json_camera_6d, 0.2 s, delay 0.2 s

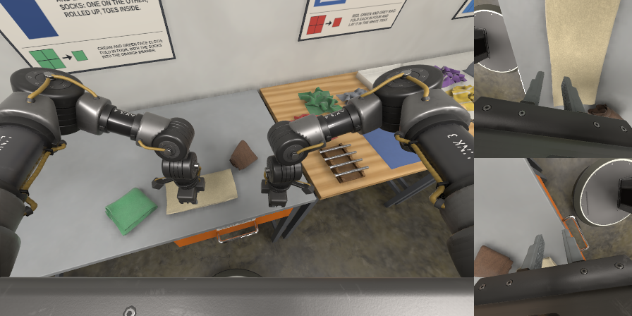R 118 138 679, 0 54 84, -3 84 -54, 32. L -143 129 684, 0 54 84, 4 -84 54, 32. Base. Head 0 54. Camera 1559, 0 -58 -81
{"right": {"position": [0.118, 0.138, 0.679], "rotation": [0.999, 0.025, -0.020, -0.032, 0.841, -0.539], "gripper": 0.032}, "left": {"position": [-0.143, 0.129, 0.684], "rotation": [-0.999, -0.028, 0.023, 0.036, -0.843, 0.536], "gripper": 0.032}, "base": [0.000, 0.000, 0.000], "head": [0.001, 0.950]}

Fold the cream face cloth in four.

{"right": {"position": [0.115, 0.137, 0.679], "rotation": [0.999, 0.024, -0.021, -0.031, 0.842, -0.539], "gripper": 0.032}, "left": {"position": [-0.146, 0.130, 0.684], "rotation": [-0.999, -0.028, 0.023, 0.036, -0.843, 0.536], "gripper": 0.032}, "base": [0.000, 0.000, -0.029], "head": [0.002, 0.949]}
